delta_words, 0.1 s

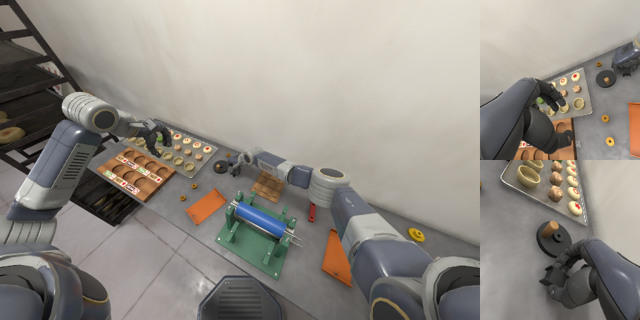R -28 685 529, 0 100 0, -65 0 76, 23, tips 15 28 124, 24 66 125, 6 65 125, -10 40 64, -21 39 58. L -270 390 401, 0 100 0, -18 0 -98, 41, tips 15 -19 124, 24 -75 125, 6 -74 125, -10 -41 66, -22 -39 59. Base. Head 0 48. Camera 1529, 0 75 67, 100 0 0

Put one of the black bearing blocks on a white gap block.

R up 11 close 15t503527490i498486496m499486495r500500497l501500497 L right 0 open 1t500500500i500500500m500500500r500500500l500500500 B500500500
